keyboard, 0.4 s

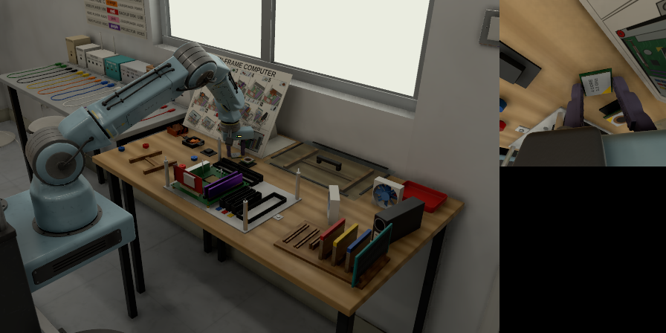R -63 727 1493, 0 100 0, 97 0 23, 37. Base. Camera 742, 0 46 89, 100 0 0

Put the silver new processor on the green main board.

> f1 x37
